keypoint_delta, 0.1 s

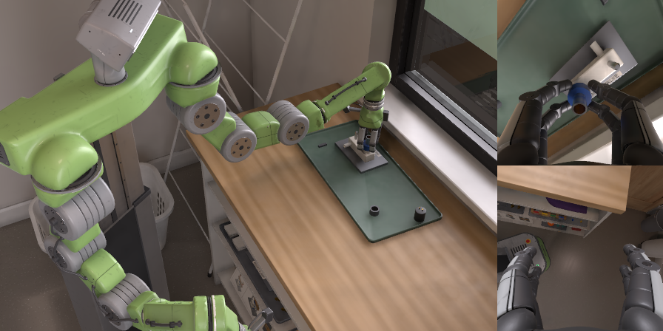R -7 1252 755, 41 90 14, 58 -14 -80, 126, tips 18 -74 147, 18 74 147, -18 74 147, -18 -74 147. L 325 1315 1550, 0 100 0, 33 0 94, 22, tips 19 19 145, 18 -20 146, -18 -19 145, -18 19 145. Base. Camera 1391, -2 67 74, 100 4 0

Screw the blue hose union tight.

R500500500500500500500500500 L500500499477501507522501494t500502501i500498501m500499501r500502501 B500500500
